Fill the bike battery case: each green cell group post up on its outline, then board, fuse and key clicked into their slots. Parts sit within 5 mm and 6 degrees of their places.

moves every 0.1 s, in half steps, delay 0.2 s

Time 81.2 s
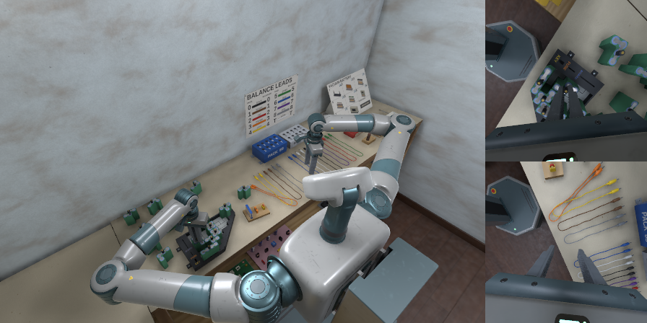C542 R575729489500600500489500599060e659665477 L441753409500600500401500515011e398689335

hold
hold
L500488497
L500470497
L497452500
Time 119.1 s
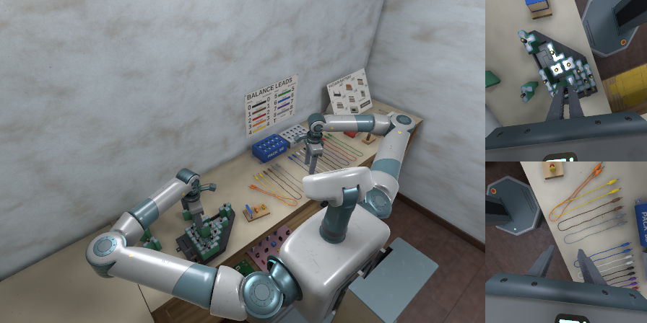C542 R575729489500600500489500599060e659665477 L444736418500600500537500407011e401667344

L500570497
L500562497
L500550497
L500530497
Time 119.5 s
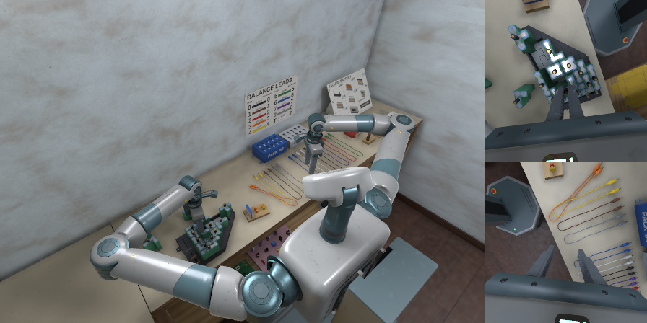C542 R575729489500600500489500599060e659665477 L444747418499600499536500407011e401673345

hold
hold
hold
L500500497500500500510
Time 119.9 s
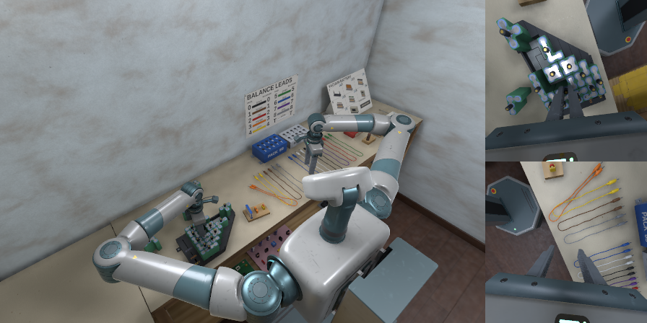C542 R575729489500600500489500599060e659665477 L444754418499600499536500407011e400677346

L500500497500500500509
hold
hold
L501488499
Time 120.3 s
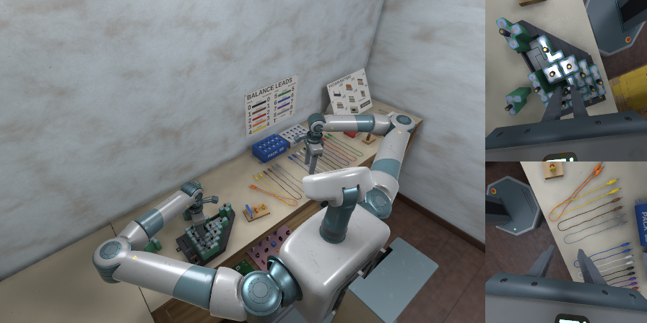C542 R575729489500600500489500599060e659665477 L444754417500600499536500407020e400677346

L501468499
L497452497e501470499
L490446496
L464456491500496500510
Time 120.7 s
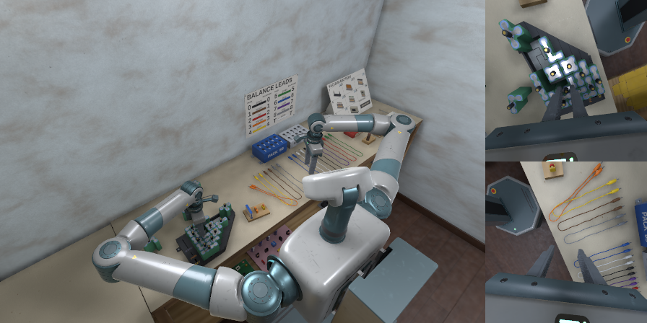C542 R575729489500600500489500599060e659665477 L444751418500600500536500407020e400676346

L426472488500490500500
L383488484500484500500
L349496479500480500500
L332498477500478500500e489506435
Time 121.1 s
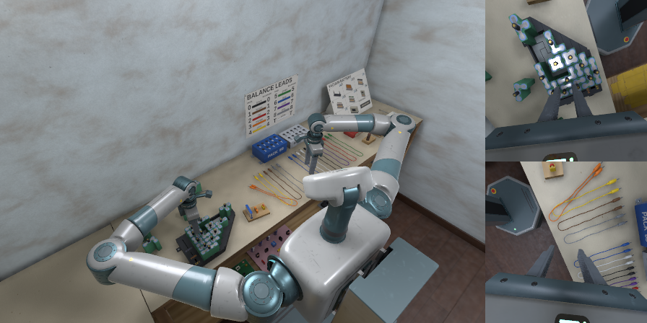C542 R575729489500600500489500599060e659665477 L439745417499600500538500407030e400672342

L325498476501478501500e493504444
L328500476501478501500e494506456
L338504477501480501500e496510472
L365512480501482501500e498508484
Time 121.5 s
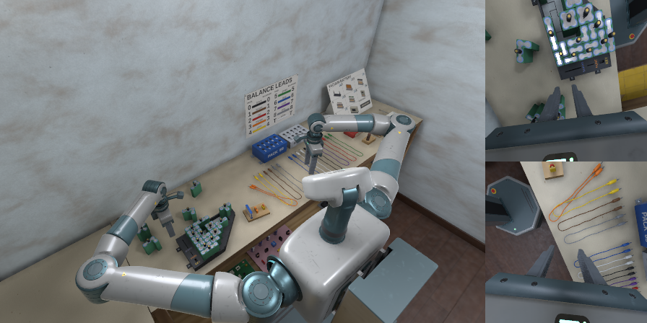C542 R575729489500600500489500599060e659665477 L409745414500600499550499413030e398673330

L406522486
L447524492500494503500
L477514495
hold
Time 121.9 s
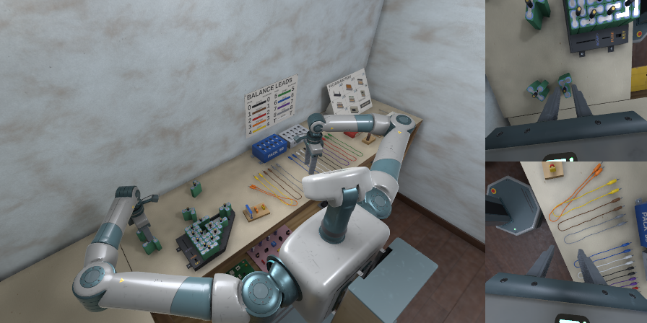C542 R575729489500600500489500599060e659665477 L389746411501600500558499418030e397674326

hold
hold
L501520499
L500540500
L501544499
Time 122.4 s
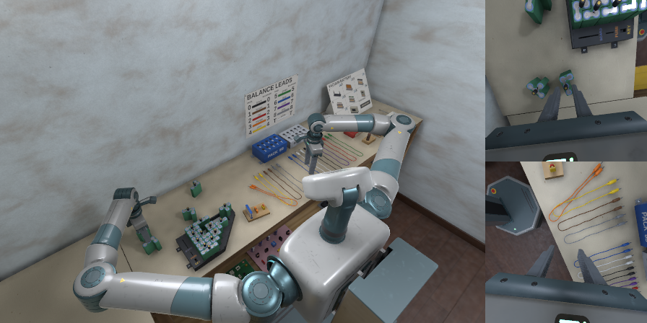C542 R575729489500600500489500599060e659665477 L386748410500600500558500419030e397675326

L500530500500498500470
L501514499
hold
hold
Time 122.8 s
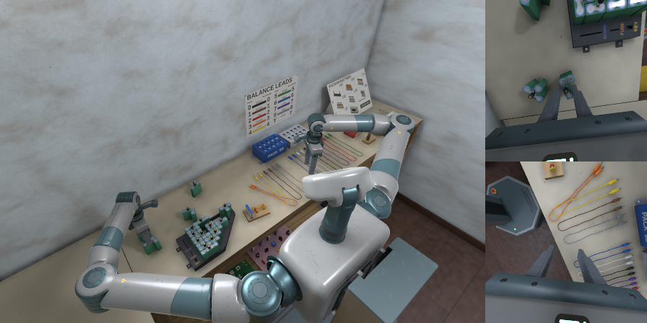C542 R575729489500600500489500599060e659665477 L386755411500600500559500419030e397678327

L501496499
L501478499
L503450497
L504412498
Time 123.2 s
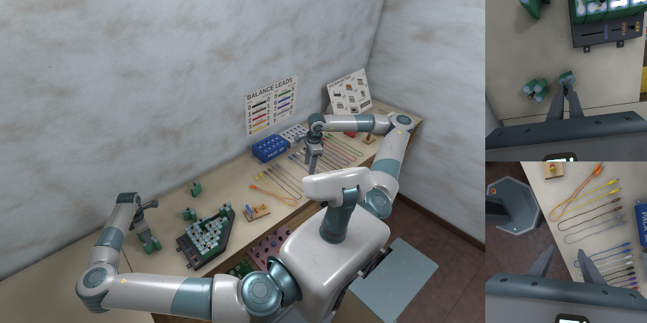C542 R575729489500600500489500599060e659665477 L386755411500600500559500419011e397678327

L510384498501496499500
L531378505500482500500
L560390512500464500500
L597424522500442500500e506460525
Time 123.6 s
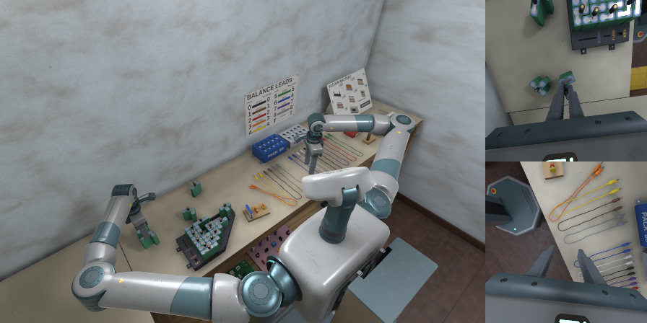C542 R575729489500600500489500599060e659665477 L386741411500600500560500420011e397673326

L624458529500422500500e508464535
L641482534500412500500
L647494534501408499500
L650496533501406499500
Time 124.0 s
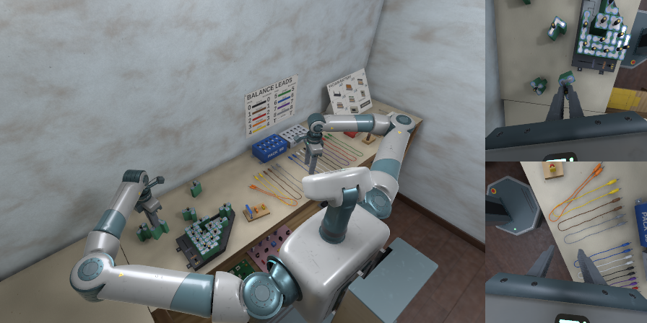C542 R575729489500600500489500599060e659665477 L403729415499600500584500446011e398666329

L650498533501404499500
L647498534500406497500
L634498530500416497500e524476580
L608500522501432499500
